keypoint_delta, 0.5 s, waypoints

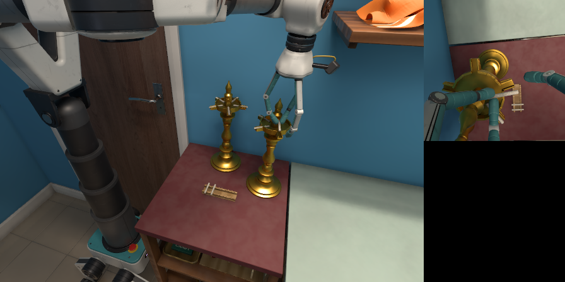R 194 332 536, 0 100 8, -79 5 -60, 35, tips 0 -6 200, 48 28 199, -9 4 201. Camera 638, 0 60 80, 100 1 0

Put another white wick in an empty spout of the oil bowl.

R500503499487501492513499508t500504498i500500500m504494498
